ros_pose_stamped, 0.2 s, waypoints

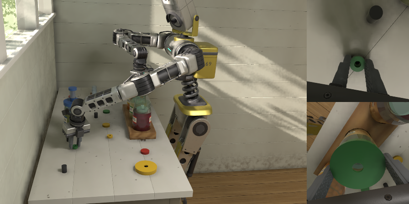R 264 -3 183, 0 0 -100, 65 76 0, 90. L 590 267 21, 11 -23 -97, -90 -44 0, 27. Base. Camera 518 1670 750, -19 -92 -34, -98 18 5
right_pose: {position: {x: 0.2641, y: -0.0027, z: 0.1833}, orientation: {x: 0.346, y: 0.938, z: -0.002, w: 0.000}}
right_gripper: {position: 0.0895}
left_pose: {position: {x: 0.5899, y: 0.2671, z: 0.0211}, orientation: {x: 0.842, y: -0.523, z: 0.111, w: 0.069}}
left_gripper: {position: 0.0267}
base: {forward: 0.0000, left: 0.0000, turn_left: 0.000}

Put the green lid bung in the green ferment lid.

right_pose: {position: {x: 0.2642, y: -0.0026, z: 0.1777}, orientation: {x: 0.702, y: 0.712, z: -0.002, w: -0.001}}
right_gripper: {position: 0.0795}
left_pose: {position: {x: 0.5894, y: 0.2673, z: 0.0210}, orientation: {x: 0.842, y: -0.523, z: 0.110, w: 0.070}}
left_gripper: {position: 0.0001}
base: {forward: -0.0005, left: 0.0000, turn_left: 0.000}
